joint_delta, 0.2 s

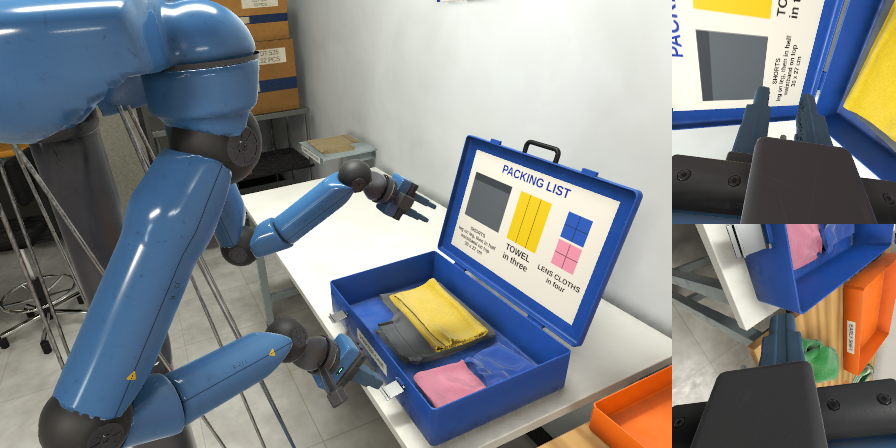R joints -27 -48 128 -29 -42 -47, 292 -189 184, 71 -2 -70, 70 -1 71, 0. L joints -21 5 121 -17 -72 -73, 583 85 369, 82 -3 -57, -57 2 -82, 27. Torso joints 837. Base. Camera 3 -806 850, 32 84 -43, 92 -39 -7

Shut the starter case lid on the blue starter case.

R493499501494497509500 L500499502500499500500 B501499500
